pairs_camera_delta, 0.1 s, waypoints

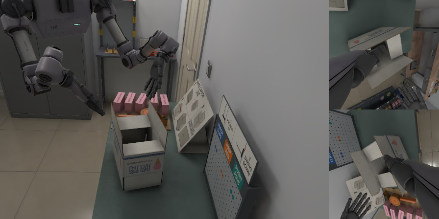R -251 -84 1055, 77 -23 59, 7 96 28, 29, tips 56 104 74, 30 143 97, 5 153 102, -20 144 97, -44 120 88. L -93 -145 1173, -76 34 -56, -16 -92 -35, 28, tips 56 -104 74, 30 -141 100, 5 -153 102, -20 -145 97, -44 -120 88. Base. Camera 1803, 8 -84 -53

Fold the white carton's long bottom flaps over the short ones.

R: position x=+0 y=+0 z=-1 rotation rx=-0.1 ry=-0.5 rz=+0.2 grip=-1 thumb thumb_x=+0 thumb_y=+0 thumb_z=+0 index index_x=+0 index_y=-1 index_z=+0 middle middle_x=+0 middle_y=+0 middle_z=+0 ring ring_x=+0 ring_y=+0 ring_z=+0 little little_x=-1 little_y=+2 little_z=-3 | L: position x=+0 y=+1 z=-1 rotation rx=+0.0 ry=-0.4 rz=-0.2 grip=+1 thumb thumb_x=+0 thumb_y=-1 thumb_z=+0 index index_x=+0 index_y=-2 index_z=-3 ring ring_x=+0 ring_y=+0 ring_z=-1 little little_x=-1 little_y=-2 little_z=-3 | base forward=+6 left=+54 turn_left=-5.0
